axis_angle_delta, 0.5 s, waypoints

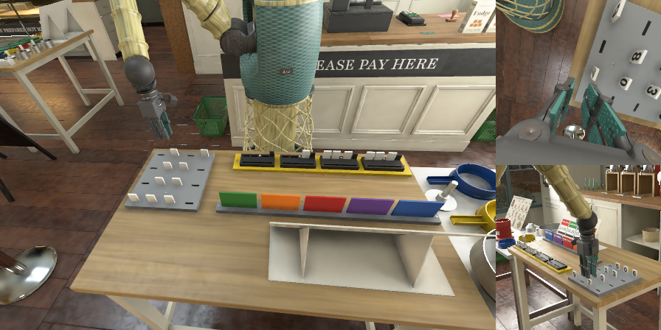R 511 -502 904, 0 1 -100, 99 -12 -1, 23. Base. Camera 1239 -172 1408, -72 -2 -69, 2 100 -6

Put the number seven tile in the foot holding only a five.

position: -0.1 -0.5 -0.7; rotation: -0.91 -0.38 -0.17 0.6
base: 0.0 0.0 -0.1
